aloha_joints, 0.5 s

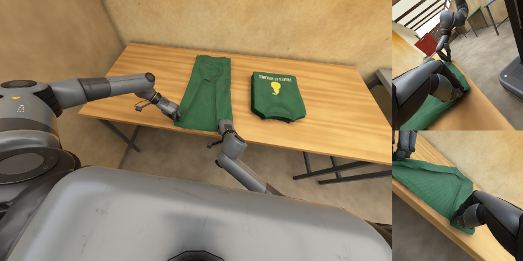R joints -3 30 -52 115 -27 -57 62, 455 -66 26, 24 4 -97, 96 11 24, 0, tips 15 46 123, 24 49 125, 6 50 126, -13 48 121. L joints 51 65 -74 88 137 -56 -96, 483 185 32, -5 -24 -97, 19 95 -24, 0, tips 13 -38 124, 23 -47 124, 6 -52 126, -13 -47 121. Torso joints 706. Base. Head 9 62. Camera 114 10 641, 46 7 -88, 16 -99 0
[0.895, 1.128, -1.295, 1.544, 2.395, -0.981, -1.678, 0.00, 0.013, -0.038, 0.124, 0.023, -0.047, 0.124, 0.006, -0.052, 0.126, -0.013, -0.047, 0.121, -0.058, 0.532, -0.902, 2.003, -0.477, -0.997, 1.086, 0.00, 0.015, 0.046, 0.123, 0.024, 0.049, 0.125, 0.006, 0.050, 0.126, -0.013, 0.048, 0.121, 0.706, 0.000, 0.000, 0.000, 0.156, 1.083]

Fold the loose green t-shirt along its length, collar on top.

[0.899, 1.134, -1.294, 1.558, 2.393, -0.976, -1.666, 0.00, 0.023, -0.079, 0.101, 0.022, -0.025, 0.111, 0.006, -0.036, 0.117, -0.012, -0.047, 0.121, -0.052, 0.533, -0.898, 2.009, -0.466, -1.003, 1.078, 0.00, 0.023, 0.084, 0.100, 0.022, 0.025, 0.112, 0.006, 0.035, 0.117, -0.012, 0.048, 0.121, 0.706, 0.000, 0.000, 0.000, 0.156, 1.082]
